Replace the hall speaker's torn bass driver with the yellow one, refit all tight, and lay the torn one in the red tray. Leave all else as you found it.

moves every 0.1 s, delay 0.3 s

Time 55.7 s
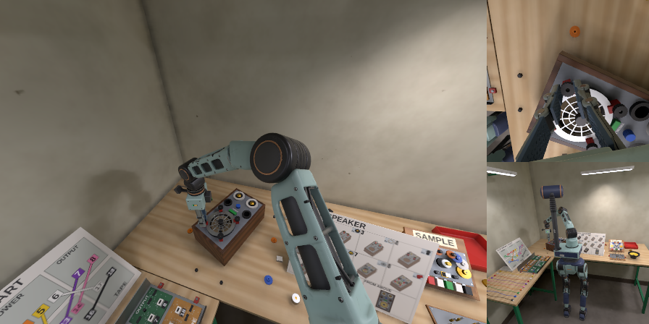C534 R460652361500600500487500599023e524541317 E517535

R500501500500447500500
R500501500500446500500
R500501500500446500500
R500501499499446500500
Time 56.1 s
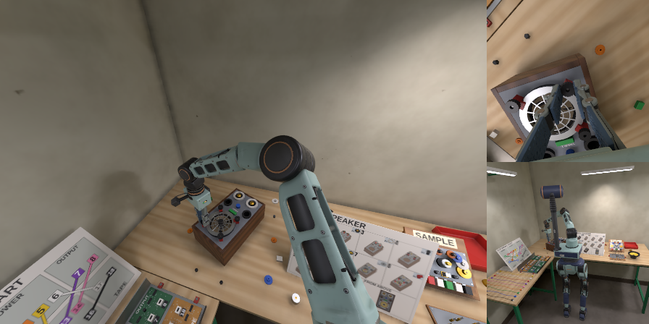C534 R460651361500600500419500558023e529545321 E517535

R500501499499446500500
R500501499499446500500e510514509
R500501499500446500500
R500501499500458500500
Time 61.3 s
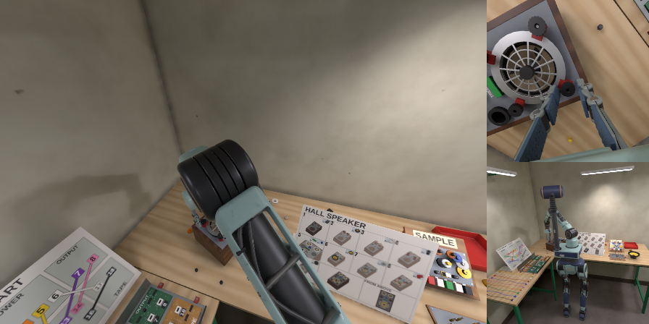C534 R460651361500600500427500432033e496535296 E517535

hold
hold
R500500500500496500500
R500500500500477500500
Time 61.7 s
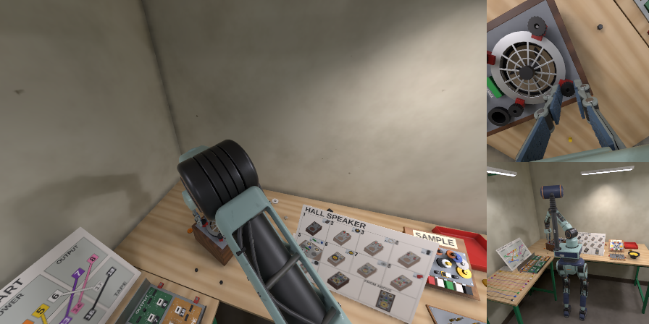C534 R460651361500600500427500432023e496535296 E517535

R500500500500457500500
R500500500500448500500
R500500500500447500500
R500501500501446500500
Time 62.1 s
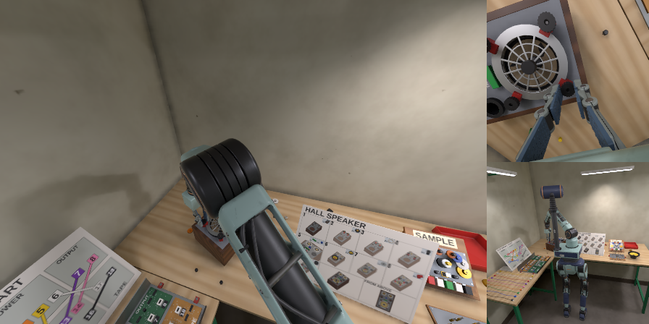C534 R460651361500600500445500417023e497535297 E517535

R500501500501446500500
R500501500500446500500
R500501500500446500500
R500501500500446500500e516501511
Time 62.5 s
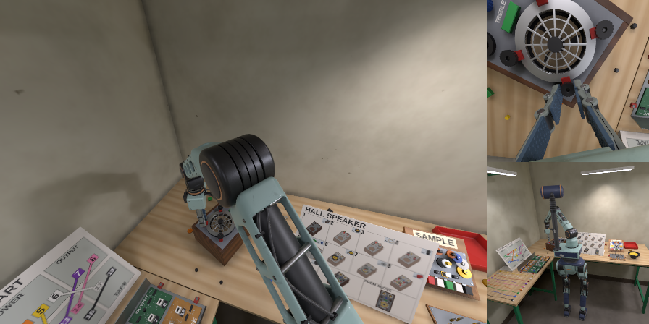C534 R460651361500600500512500401023e502534301 E517535

R500501500500446500500
R500501500500446500500
R500501500500447500500
R500501500500447500500
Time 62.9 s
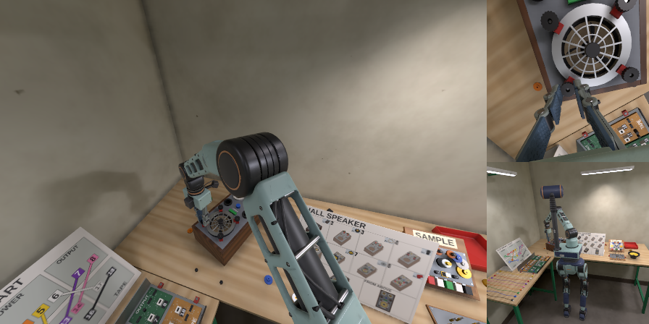C534 R460651361500600500586500449023e508535305 E517535

R500501500500447500500
R500501500500446500500
R500501500500446500500
R500501500500446500500
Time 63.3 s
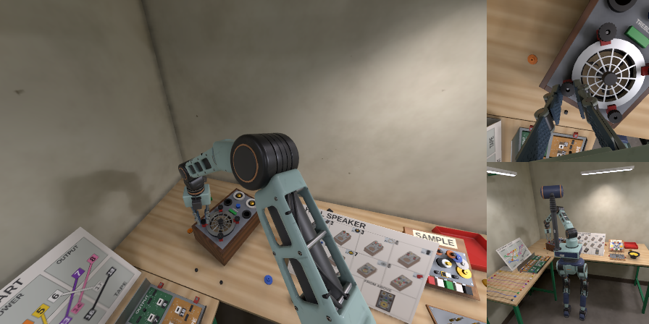C534 R460651361500600500596500527023e514536309 E517535

R500501500500446500500
R500501500500446500500e514508511
R500501500500447500500
R500501500501446500500
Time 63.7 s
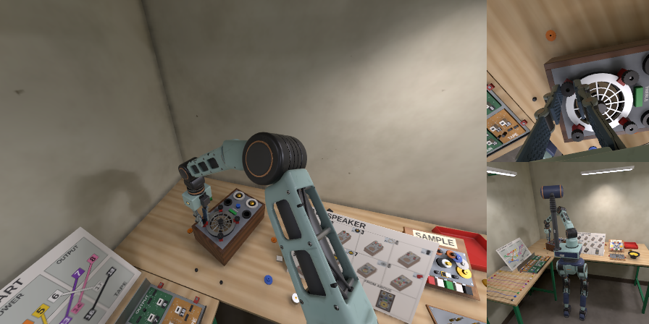C534 R460651361500600500546500589023e519538313 E517535

R500501500501446500500
R500502500500446500500
R500502500500446500500
R500502500500447500500
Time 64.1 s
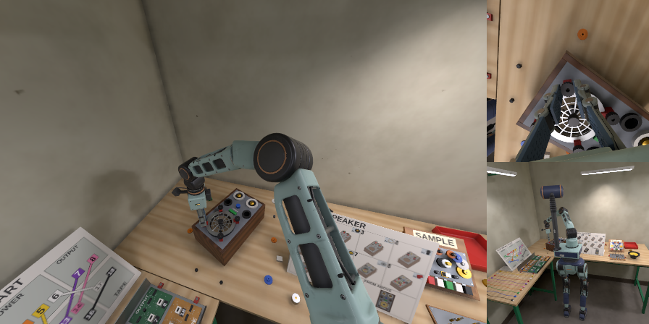C534 R460651361500600500467500594023e525541318 E517535

R500502500500446500500e513512510
R500502500500446500500
R500502500500446500500
R500502500500446500500
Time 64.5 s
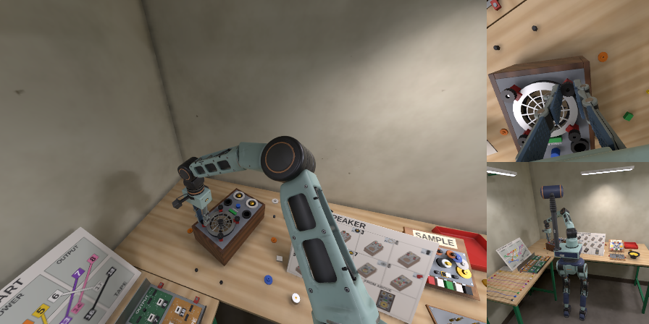C534 R460651361500600500409500541023e529545322 E517535

R500502500500446500500
R500502500500446500500
R500502500499450500500e509514507
R500502500499469500500
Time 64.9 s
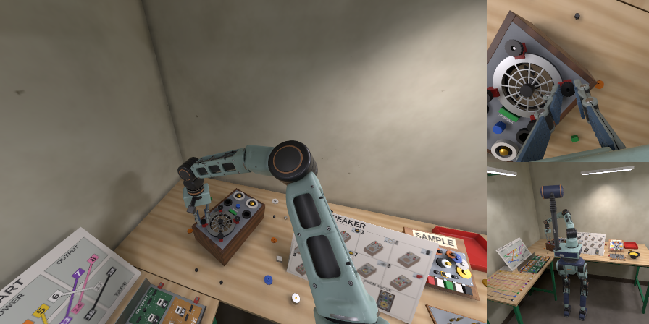C534 R459651361500600500408500462023e533550325 E517535

R500502500500489500500
hold
hold
R500502500500500500510
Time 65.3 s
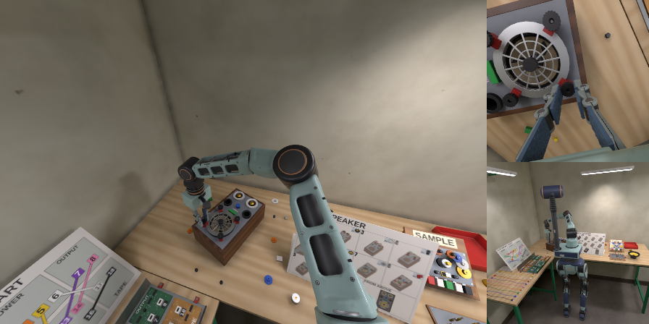C534 R459651361500600500444500417023e536555328 E517535

hold
hold
hold
R500500499500513500500
R500500499500534500500
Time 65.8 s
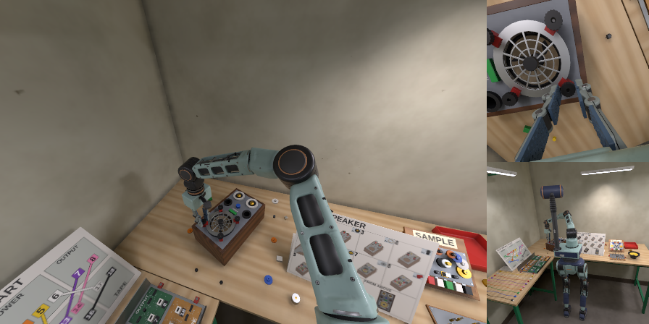C534 R460651361500600500445500417033e537555328 E517535

R500500500500549500500
R500500500500553500500
R500499501500554500500e493490494
R500499500500554500500
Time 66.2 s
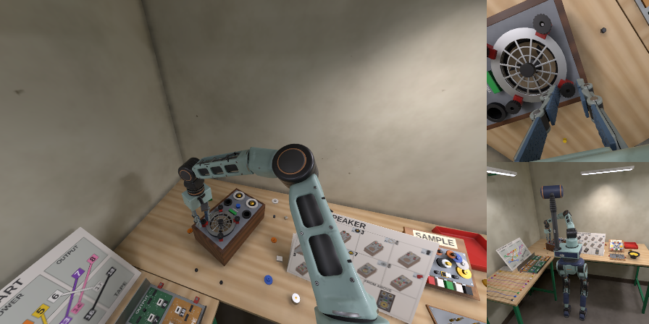C534 R459651361500600500426500432033e535553327 E517535

R500500500500554500500
R500500499500553500500
R500500500500554500500
R500500500500554500500
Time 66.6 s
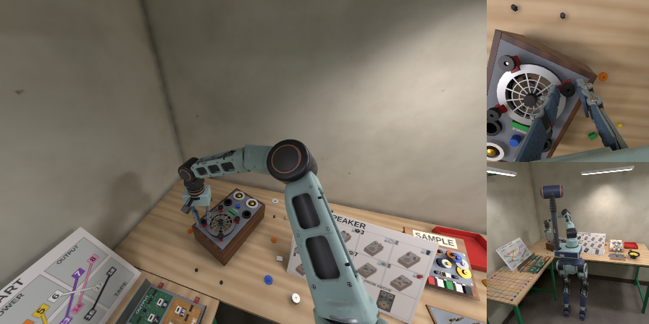C534 R460651361500600500400500507033e532548324 E517535

R500500501500553500500
R500499500500554500500
R500499500500554500500e491492492
R500500500500555500500
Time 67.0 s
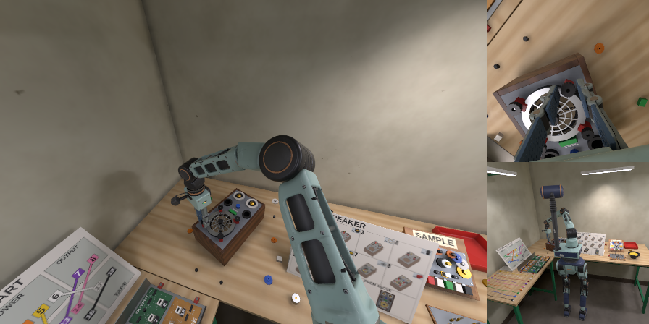C534 R460652361500600500436500577033e527544320 E517535

R500500500500554500500
R500500500500553500500
R500500500500554500500
R500500500500554500500
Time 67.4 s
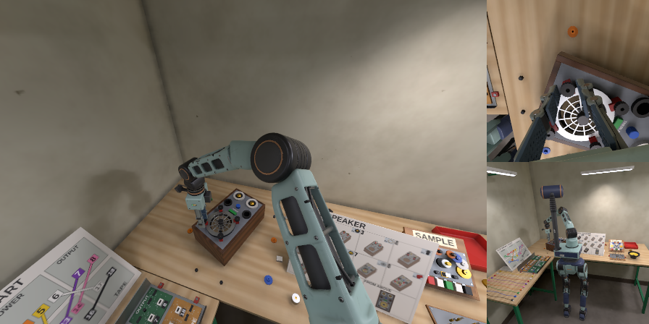C534 R460652361500600500512500599033e523540316 E517535

R500499500500554500500
R500499500500553500500
R500500500500554500500
R500500500500554500500
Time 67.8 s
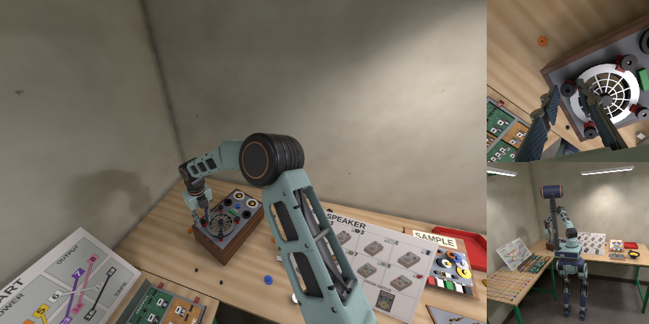C534 R460652361500600500581500559033e517537312 E517535

R500500500500553500500
R500500500500554500500e490498492
R499500500500554500500
R500500500500553500500
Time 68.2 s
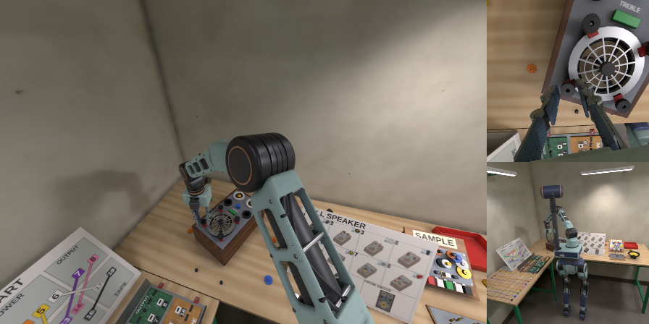C534 R460652361500600500598500482033e511535307 E517535

R500500500500553500500
R500500500500554500500
R500500500500554500500
R500500499500553500500
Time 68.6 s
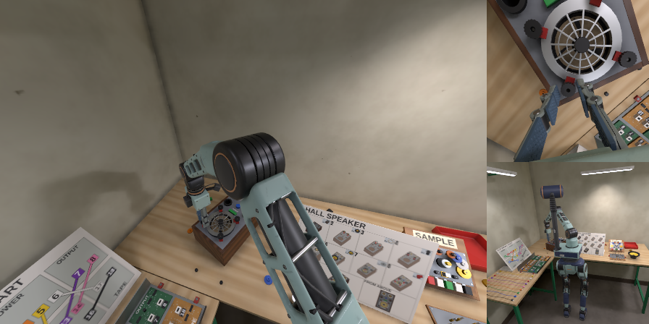C534 R460652361500600500555500416033e506535304 E517535

R500500499500553500500
R500500500500554500500
R500500500500542500500
R500500500500521500500
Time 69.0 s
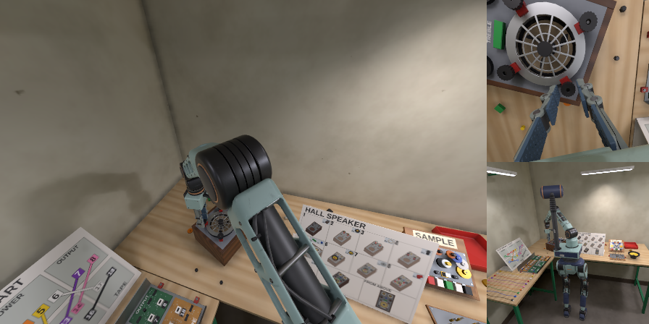C534 R460651361500600500487500401033e501535299 E517535

hold
hold
hold
R500500500500500500480
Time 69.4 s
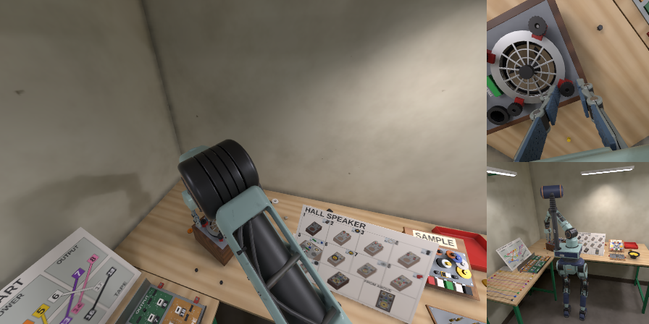C534 R460651361500600500427500432033e496535296 E517535

hold
hold
hold
hold
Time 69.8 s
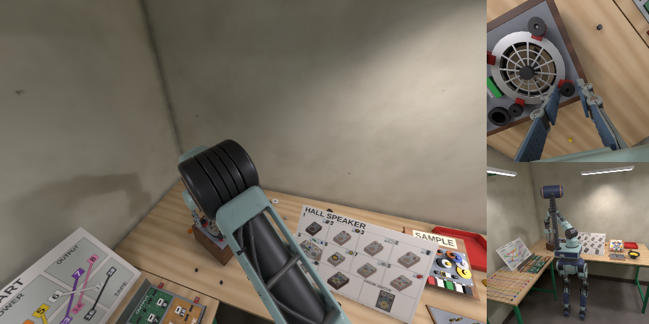C534 R460651361500600500427500432030e496535296 E517535

hold
hold
hold
R500500500500487500500
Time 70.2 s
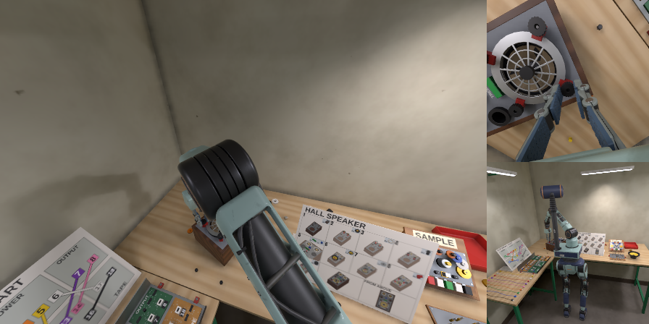C534 R460652361500600500427500432023e496535296 E517535

R500500500500466500500
R500500500500451500500
R500500500501447500500
R500500500501446500500
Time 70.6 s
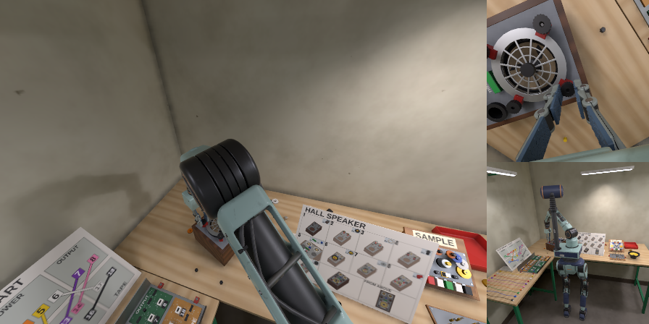C534 R460652361500600500437500422022e497535297 E517535

R500500500500446500500
R500500500500447499500e515500511
R500500500501447500500
R500500500500446500500
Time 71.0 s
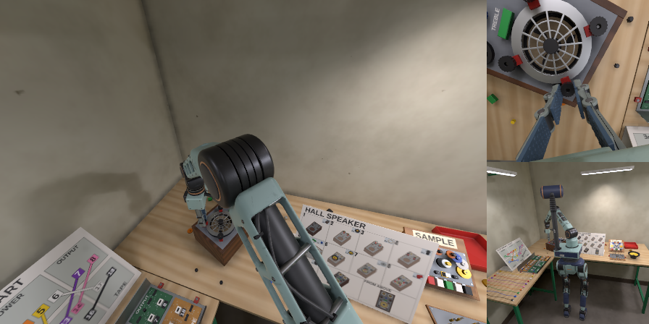C534 R460651361500600500513500401022e502534300 E517535

R500500500500446500500
R500500500500446500500
R500499500500447500500
R500499500500447500500
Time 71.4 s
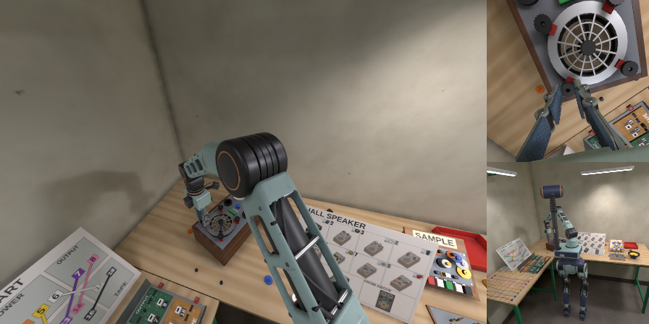C534 R460651361500600500574500433022e508535305 E517535

R500499500500446500500
R500499500500446500500
R500499500500446500500
R500499500500447500500
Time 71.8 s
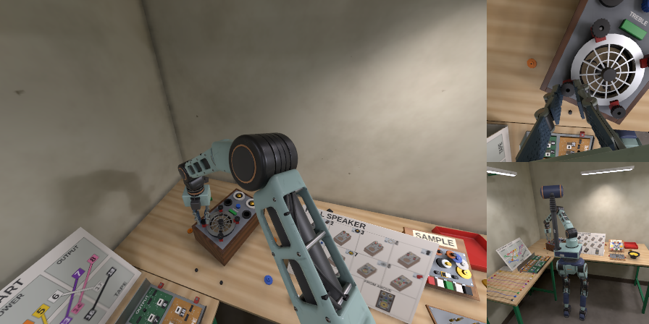C534 R460651361500600500598500517022e513535309 E517535

R500499500500446500500
R500499500500446500500
R500499500500447500500e514509511
R500499500500447500500
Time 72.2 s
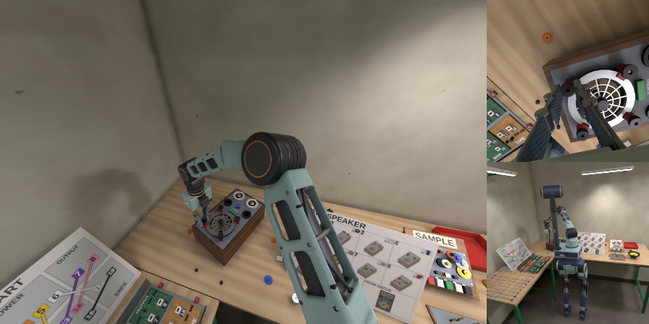C534 R460651361500600500555500584022e519537313 E517535

R500499500500446500500
R500499500500446500500
R500499500500446500500
R500499500501446500500
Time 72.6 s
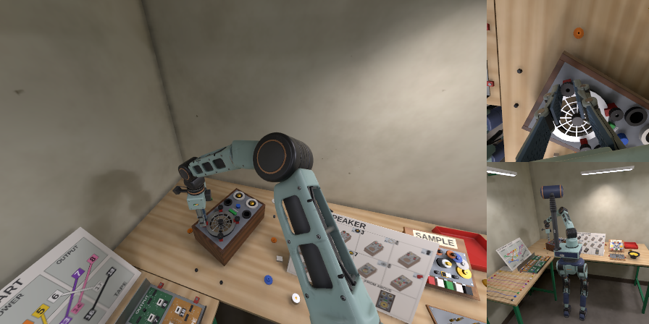C534 R460651361500600500477500597022e525541317 E517535

R500499500501446500500
R500499500500446500500e512511509
R500499500500446500500
R500499500500446500500
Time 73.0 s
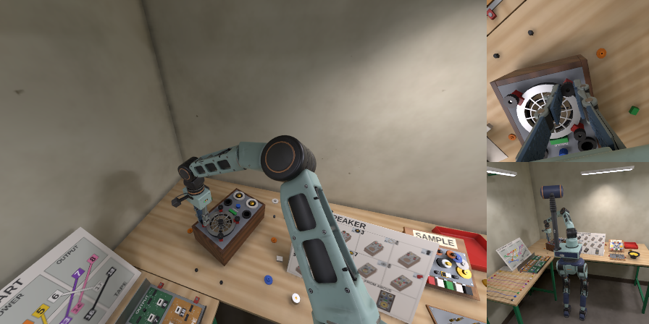C534 R460651361500600500414500550022e529545321 E517535

R500499500500446500500
R500499500500446500500
R500500499499446500500e510515508
R500501499499458500500
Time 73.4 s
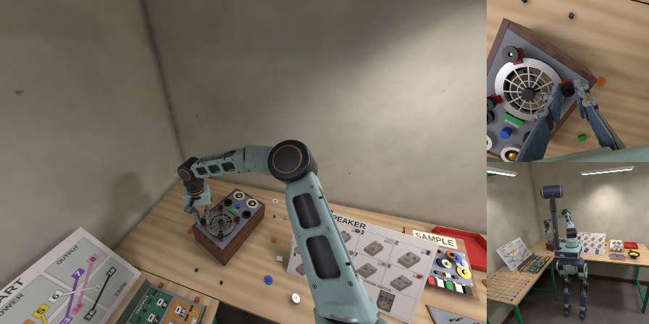C534 R460651361500600500404500472022e533550325 E517535

R500501500500480500500
R500500499500495500500
hold
hold
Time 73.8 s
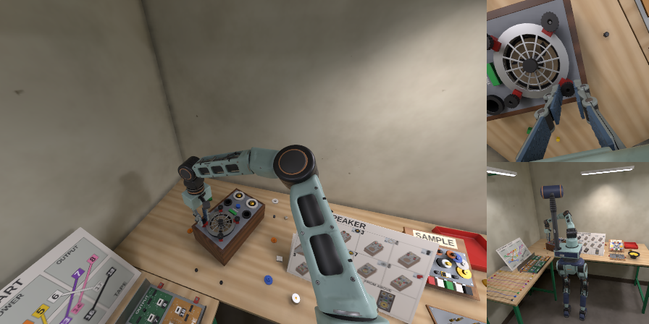C534 R459650361500600500443500418022e537555327 E517535

R500500500500500500500
R500499500500501500500
R499491499500505500500
R497484496500512500500
R490485487500526500500
R484490479500541500500
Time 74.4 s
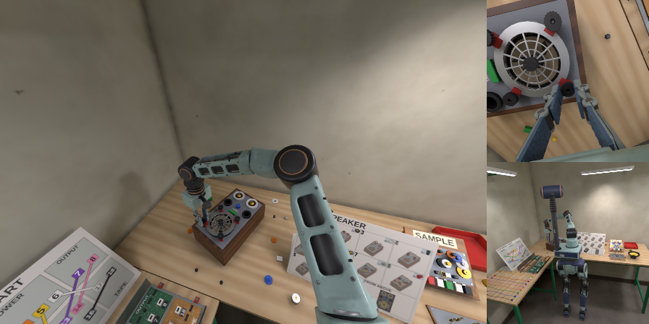C534 R459650361500600500444500417022e537555328 E517535

R480494475500547500500
R480497475500548500500
R481500475500548500500
R481502474500549500500
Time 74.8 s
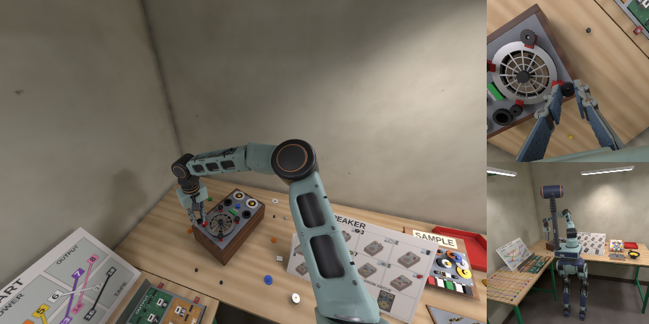C534 R457645357500600500423500437022e533548324 E517535

R481506476500549500500e480492488
R483511479500549500500
R487520484500548500500
R491526489500548501500
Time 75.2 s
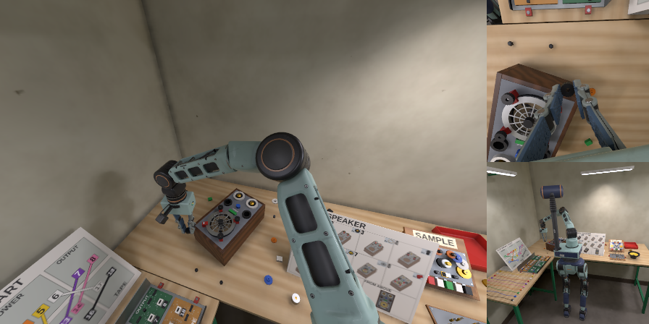C534 R448644346500600500400500505022e524541318 E517535

R496530495500548501500
R499531499500548500500
R500532500500549500500
R500532500500549501500
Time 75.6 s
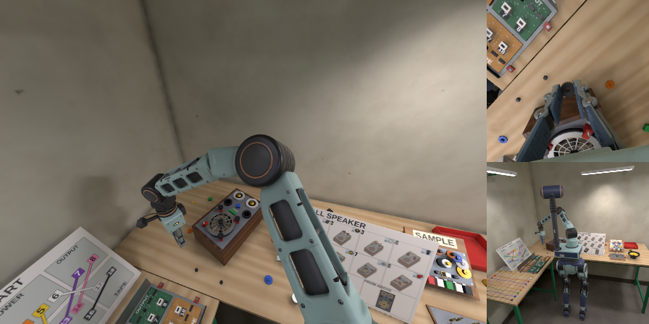C534 R442653337500600500436500577022e515540314 E517535

R500532500500545501500
R500533500500538500500
R500531500501523500500
R500529500
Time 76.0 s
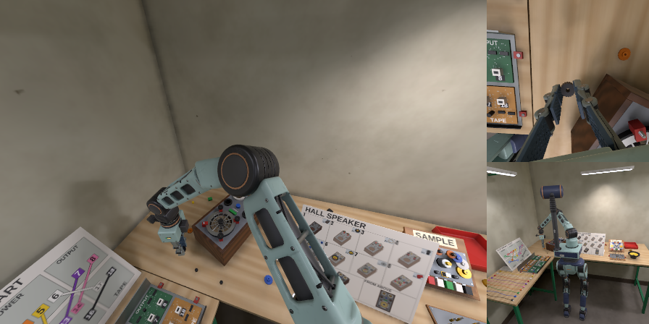C534 R441666337500600500504500600022e507544312 E517535

R500523500
R500516501
R500508500
R500502499500500500500
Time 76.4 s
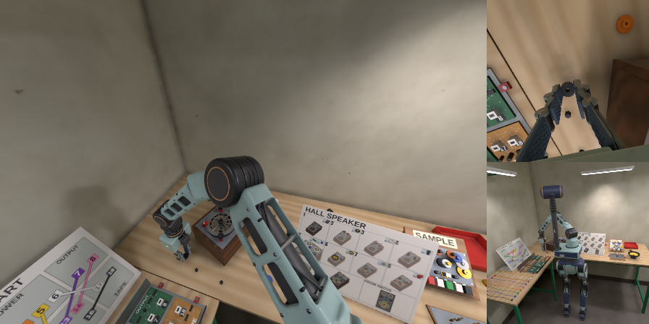C534 R441680337500600500540500592022e500550312 E517535

hold
hold
R500502499500500500513
hold
hold
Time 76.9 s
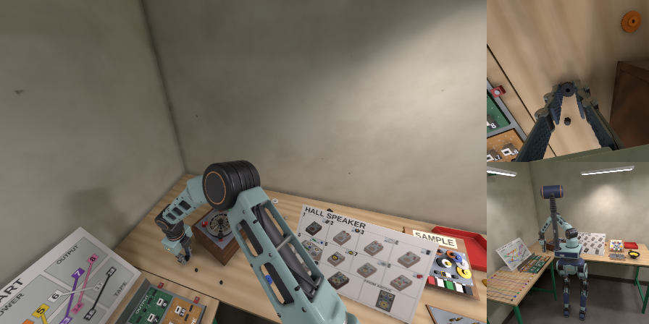C534 R441684337500600500540500592022e499553313 E517535

R500500500
hold
hold
R500494500
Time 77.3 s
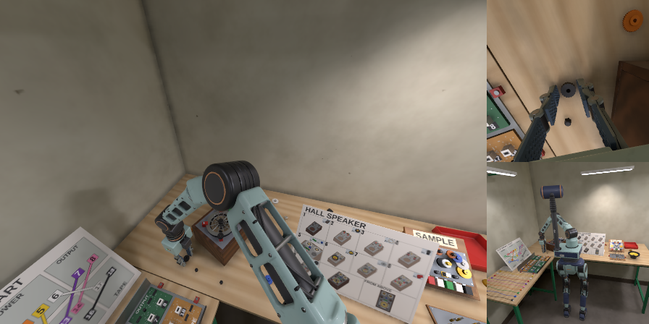C534 R441685337500600500540500592036e499553312 E517535

R500484500
R500474500500510500500
R500469500499528500500
R499467500499541500500e502478486
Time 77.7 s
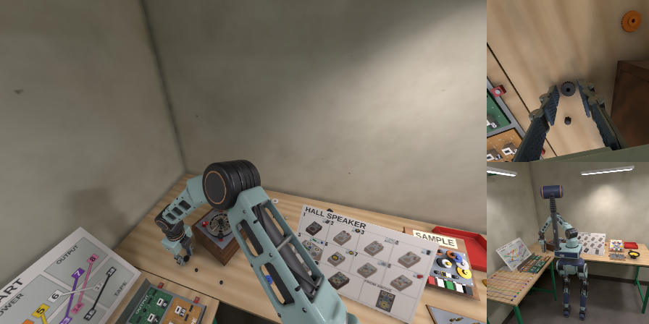C534 R441684337500600500540500592036e499552312 E517535

R500467500500546500500e501478484
R500467500500548500500
R500467500500550500500
R501467500500550500500
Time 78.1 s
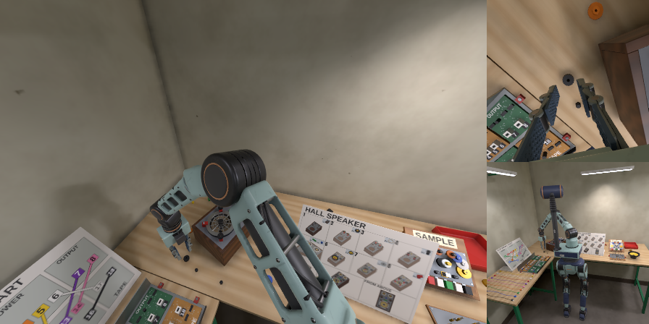C534 R441671337500600500570500572036e501543308 E517535

R502467500499549500500
R508470501499549500500
R516474504500549500500
R524482505500549500500
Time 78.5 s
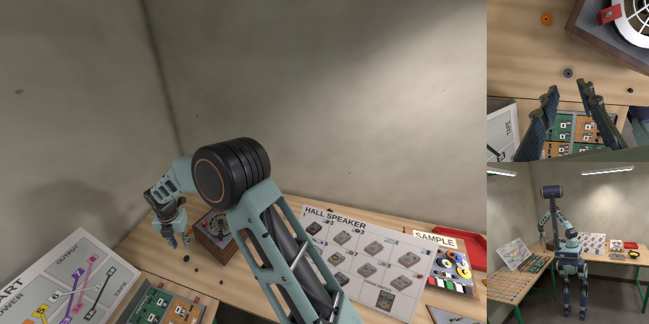C534 R442655337500600500600500496036e501534299 E517535

R530490505499549500500
R532496506499548500500
R532499507500549500500
R532500506500549499500
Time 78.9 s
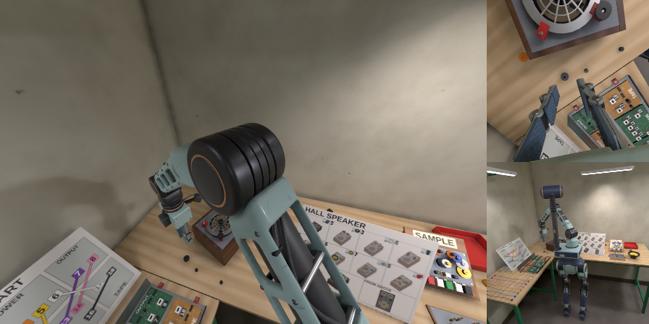C534 R450645339499600500571501430036e503526291 E517535

R532500506500548499500
R533500506500549500500
R533500506500548500500
R531501506500546500500
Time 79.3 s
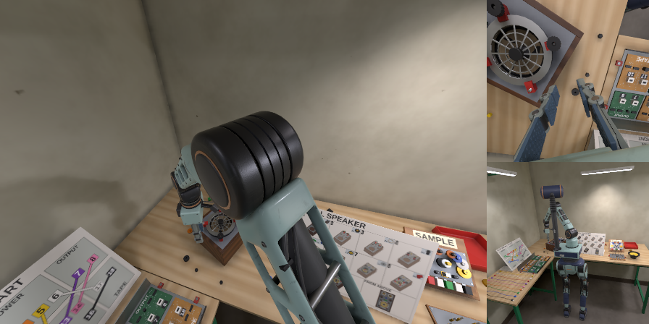C534 R464645341500600500505500400036e506521287 E517535

R526502505500542500500
R519502504499531499500
R508501502500514499500
hold
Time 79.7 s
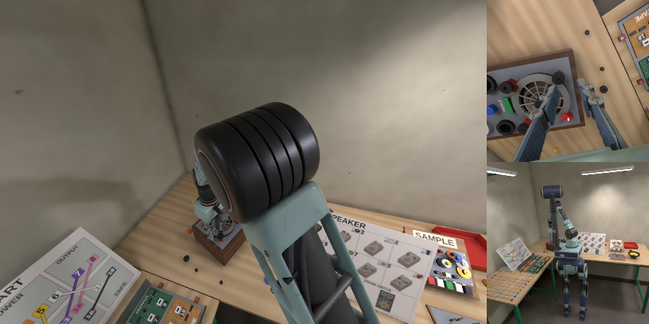C534 R478645344499600500438500421036e508519284 E517535

hold
hold
R501508500
R501515500
